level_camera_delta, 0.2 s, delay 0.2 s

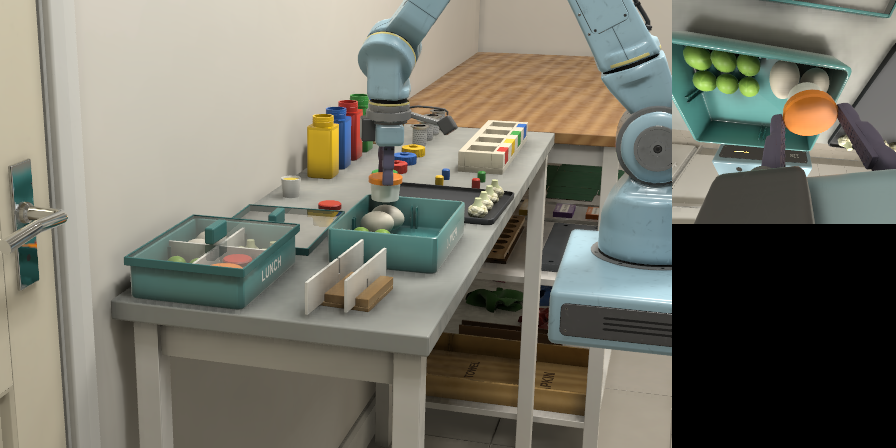R 82 411 1707, 0 100 0, -7 0 100, 53. Base. Camera 516, 0 28 96, 100 0 0

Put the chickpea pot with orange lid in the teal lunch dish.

R533499403500460499497 B500500500
